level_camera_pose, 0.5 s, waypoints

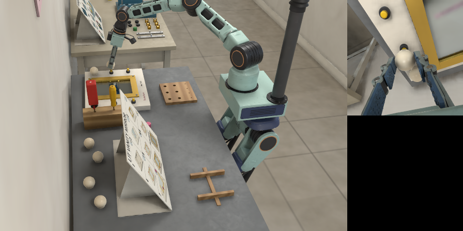R -295 1014 1828, -28 96 0, 2 1 -100, 42. Base. Camera 1109, 2 59 80, 100 -3 0
R426754707472596500502501400042 B500500500

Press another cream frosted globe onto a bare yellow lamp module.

R426759707472596500502501400032
